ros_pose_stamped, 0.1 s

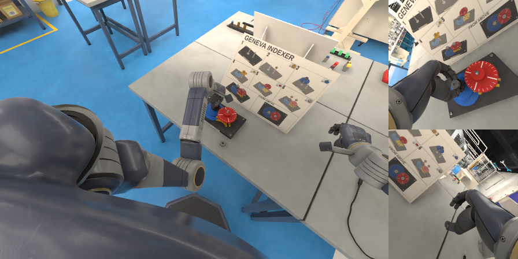R 550 -328 136, 34 -9 -94, 94 2 34, 43, tips 15 18 124, 24 76 125, 6 76 125, -10 40 66, -22 39 60. L 569 139 85, 0 0 -100, -98 21 0, 23, tips 14 -28 125, 24 -66 125, 6 -65 125, -10 -40 66, -22 -39 59. Camera 93 27 661, 45 22 -87, 43 -90 0
right_pose: {position: {x: 0.5497, y: -0.3281, z: 0.1362}, orientation: {x: 0.695, y: 0.697, z: 0.091, w: 0.154}}
right_gripper: {position: 0.0434}
right_thumb: {thumb_x: 0.0154, thumb_y: 0.0178, thumb_z: 0.1240}
right_index: {index_x: 0.0236, index_y: 0.0763, index_z: 0.1248}
right_middle: {middle_x: 0.0060, middle_y: 0.0760, middle_z: 0.1248}
right_ring: {ring_x: -0.0103, ring_y: 0.0403, ring_z: 0.0664}
right_little: {little_x: -0.0216, little_y: 0.0387, little_z: 0.0599}
left_pose: {position: {x: 0.5687, y: 0.1395, z: 0.0846}, orientation: {x: 0.628, y: -0.778, z: -0.002, w: 0.002}}
left_gripper: {position: 0.0231}
left_thumb: {thumb_x: 0.0145, thumb_y: -0.0276, thumb_z: 0.1246}
left_index: {index_x: 0.0239, index_y: -0.0658, index_z: 0.1253}
left_middle: {middle_x: 0.0061, middle_y: -0.0655, middle_z: 0.1252}
left_ring: {ring_x: -0.0098, ring_y: -0.0400, ring_z: 0.0659}
left_little: {little_x: -0.0215, little_y: -0.0394, little_z: 0.0593}

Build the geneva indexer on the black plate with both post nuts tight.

right_pose: {position: {x: 0.5500, y: -0.3281, z: 0.1361}, orientation: {x: 0.695, y: 0.697, z: 0.091, w: 0.154}}
right_gripper: {position: 0.0433}
right_thumb: {thumb_x: 0.0155, thumb_y: 0.0185, thumb_z: 0.1240}
right_index: {index_x: 0.0235, index_y: 0.0756, index_z: 0.1248}
right_middle: {middle_x: 0.0059, middle_y: 0.0760, middle_z: 0.1248}
right_ring: {ring_x: -0.0104, ring_y: 0.0404, ring_z: 0.0664}
right_little: {little_x: -0.0214, little_y: 0.0386, little_z: 0.0599}
left_pose: {position: {x: 0.5693, y: 0.1397, z: 0.0843}, orientation: {x: 0.625, y: -0.781, z: -0.002, w: 0.000}}
left_gripper: {position: 0.0045}
left_thumb: {thumb_x: 0.0180, thumb_y: -0.0584, thumb_z: 0.1115}
left_index: {index_x: 0.0218, index_y: -0.0534, index_z: 0.1208}
left_middle: {middle_x: 0.0056, middle_y: -0.0526, middle_z: 0.1188}
left_ring: {ring_x: -0.0098, ring_y: -0.0400, ring_z: 0.0635}
left_little: {little_x: -0.0205, little_y: -0.0395, little_z: 0.0563}
